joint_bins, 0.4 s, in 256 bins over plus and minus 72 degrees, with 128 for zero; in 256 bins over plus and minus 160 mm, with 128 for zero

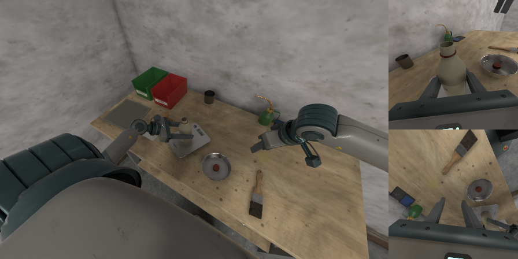R joints 75 30 -82 127 -114 88 -128, 506 -34 225, 22 20 -95, -68 73 0, 52. L joints -17 33 12 116 -99 52 -51, 505 308 104, 66 -62 -42, -69 -73 0, 65. Torso joints 908. Camera 117 39 726, 52 32 -79, 52 -85 0

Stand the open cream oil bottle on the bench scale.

128 128 128 128 128 128 128 104 128 128 128 128 128 128 128 121 128
